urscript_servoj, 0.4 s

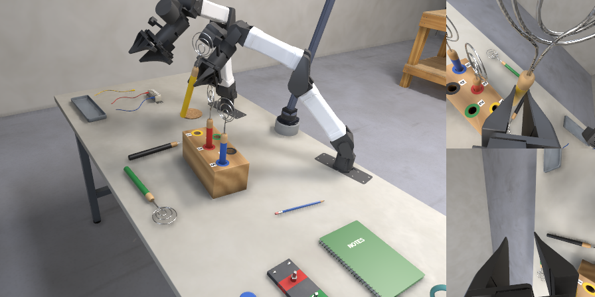R joints 14 13 61 66 116 -83, 501 -305 327, 67 -29 -69, -73 -8 -68, 51. L joints 60 45 27 77 137 -108, 451 -69 296, 81 6 -58, 28 -91 30, 19. Camera 1074 694 676, -60 -60 -53, -73 69 5
servoj([0.2508, 0.2195, 1.0669, 1.1543, 2.0296, -1.4533]) # right
rq_move(83) # right
servoj([1.0439, 0.7809, 0.4737, 1.3382, 2.3863, -1.8915]) # left
rq_move(191) # left

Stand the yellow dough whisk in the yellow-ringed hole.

servoj([1.0939, 0.8051, 0.5100, 1.4126, 2.4633, -1.9701]) # left
rq_move(225) # left
